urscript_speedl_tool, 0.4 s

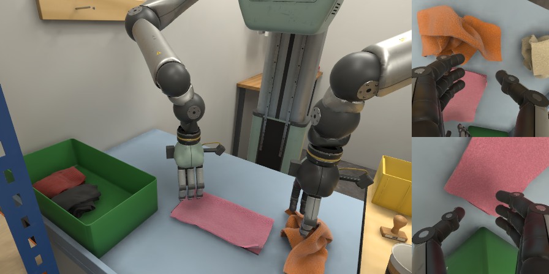R -27 437 566, 1 100 -2, 22 -2 -97, 46, tips 0 -33 145, 23 31 147, 0 31 147, -23 31 147. L 232 382 408, 0 100 0, -32 0 -95, 46, tips 0 32 145, 23 -31 147, 0 -31 147, -23 -31 147. Base. Camera 506, 2 44 90, 100 -5 0

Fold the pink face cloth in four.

speedl(in_tool([0.007, -0.011, 0.008, -0.04, 0.03, -0.61]), a=5) # right
rq_move(162) # right
set_thumb([0.000, 0.000, 0.000]) # right
set_index([0.000, 0.000, 0.000]) # right
set_middle([0.000, 0.000, 0.000]) # right
set_ring([0.000, 0.000, 0.000]) # right
speedl(in_tool([0.046, -0.026, -0.018, 0.00, 0.01, 0.19]), a=5) # left
rq_move(162) # left
set_thumb([0.000, 0.000, 0.000]) # left
set_index([0.000, 0.000, 0.000]) # left
set_middle([0.000, 0.000, 0.000]) # left
set_ring([0.000, 0.000, 0.000]) # left
set_base([0.000, 0.000, 0.000])
